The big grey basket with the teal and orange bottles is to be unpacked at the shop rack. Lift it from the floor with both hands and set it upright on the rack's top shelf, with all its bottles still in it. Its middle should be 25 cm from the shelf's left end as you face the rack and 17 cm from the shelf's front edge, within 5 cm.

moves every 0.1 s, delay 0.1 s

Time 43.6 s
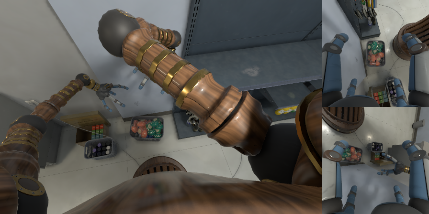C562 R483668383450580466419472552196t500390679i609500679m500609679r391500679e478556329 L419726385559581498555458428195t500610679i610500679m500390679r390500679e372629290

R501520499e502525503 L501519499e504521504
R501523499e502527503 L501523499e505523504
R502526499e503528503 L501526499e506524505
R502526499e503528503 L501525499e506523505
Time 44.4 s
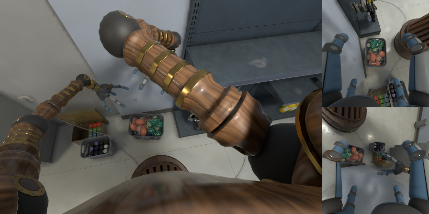C562 R483670383450580466419472552196t500390679i609500679m500609679r391500679e478557329 L419728385559581498555458428195t500610679i610500679m500390679r390500679e373630290

R501522499e502525502 L501521499e504522504
R502522499e502525502 L502521499e504522504
R502521499e502525502 L501521499e503522503
R501521499e502525502 L501521499e503522503
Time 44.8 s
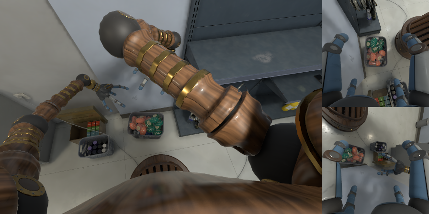C562 R483670383450580466419472552196t500390679i609500679m500609679r391500679e478557329 L419728385559581498555458428195t500610679i610500679m500390679r390500679e373630290

R501521499e502526502 L501521499e504522503
R501520499e502525502 L501519499e503521503
R501521499e502524502 L501520499e503521503
R501522499e502525503 L501521499e504522504
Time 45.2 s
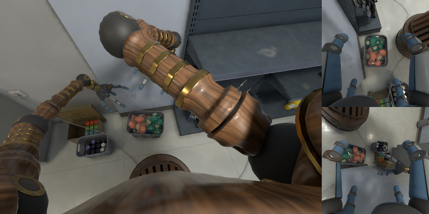C562 R483670383450580466419472552196t500390679i609500679m500609679r391500679e478556329 L419728385559581498555458428195t500610679i610500679m500390679r390500679e373628290

R501520500e502525502 L501520499e504522503
R501520500e502524502 L501520499e504521503
R501520499e502523502 L501520499e503520504
R501521499e502524502 L501520499e503521504
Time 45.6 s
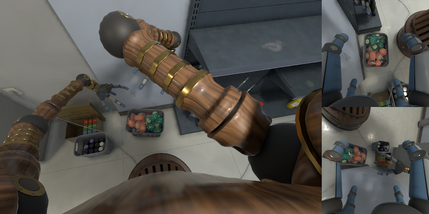C562 R483670384450580466419472552196t500390679i609500679m500609679r391500679e478557329 L419728385559581498555458428195t500610679i610500679m500390679r390500679e373630291

R501520499e501524502 L501519499e503522503
R501520499e501524502 L501520499e503522503
R501520499e501525502 L501520499e503522503
R501521499e502525502 L501520499e503522503
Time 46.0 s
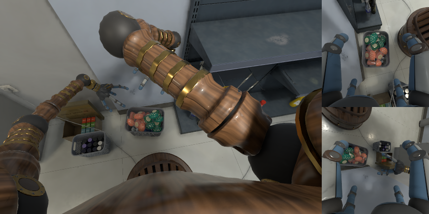C562 R483669384450580466419472552196t500390679i609500679m500609679r391500679e478557329 L419728385559581498555458428195t500610679i610500679m500390679r390500679e373630290

R501521499e502524502 L501520500e503521503
R501522499e502525502 L500521500e504522504
R502522499e502526502 L500522499e504523503
R501522499e502526502 L501522499e504522503
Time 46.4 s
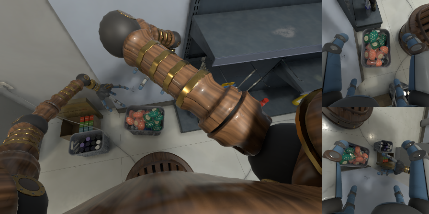C562 R483670384450580466419472552196t500390679i609500679m500609679r391500679e478557330 L418728385559581498555458428195t500610679i610500679m500390679r390500679e373630291

R501520500e502524502 L501520499e503521503
R501520499e502524502 L501520499e503521503
R501521499e502524502 L501520499e503522503
R501522499e501525502 L501521499e503522503
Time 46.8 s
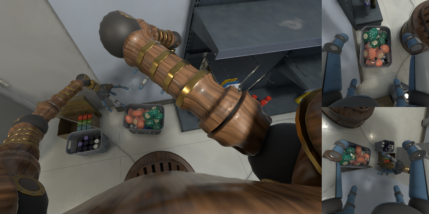C562 R483670384450580466419472552196t500390679i609500679m500609679r391500679e478557330 L419728385559581498555458428195t500610679i610500679m500390679r390500679e373630291

R501520500e501525502 L501520499e503522503
R501519499e501524502 L501519500e503521503
R501518499e501522501 L501517500e502521502
R501516499e501521501 L500515499e500520501
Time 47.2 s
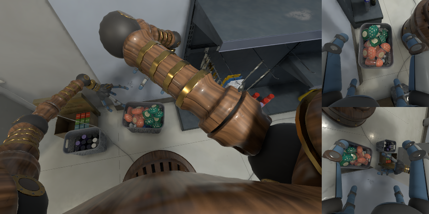C562 R483669384450580466419472552196t500390679i609500679m500609679r391500679e478557329 L419728385559581498555458428195t500610679i610500679m500390679r390500679e373629291

R501512499e501517501 L500512499e500516501
R501509499e501513502 L500508499e502511502
R501506500 L500505499e504506503
hold
